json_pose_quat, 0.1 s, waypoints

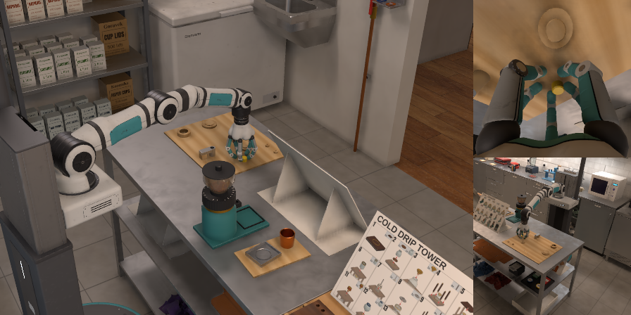R 800 58 805, -2 -6 -100, -18 -98 6, 41, tips 0 -28 146, 26 -8 145, 18 23 146, -18 22 146, -26 -8 145. Base. Camera -558 -1546 2146, 54 65 -54, 77 -63 1
{"arm": {"position": [0.800, 0.058, 0.805], "rotation": [0.032, 0.995, -0.092, -0.005], "gripper": 0.041, "thumb": [0.000, -0.028, 0.146], "index": [0.026, -0.008, 0.145], "middle": [0.018, 0.023, 0.146], "ring": [-0.018, 0.022, 0.146], "little": [-0.026, -0.008, 0.145]}, "base": [0.000, 0.000, 0.000]}

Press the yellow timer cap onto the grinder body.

{"arm": {"position": [0.800, 0.058, 0.806], "rotation": [0.028, 0.995, -0.092, -0.003], "gripper": 0.038, "thumb": [0.000, -0.029, 0.146], "index": [0.027, -0.009, 0.145], "middle": [0.016, 0.022, 0.145], "ring": [-0.015, 0.021, 0.145], "little": [-0.025, -0.008, 0.145]}, "base": [0.000, -0.001, 0.001]}
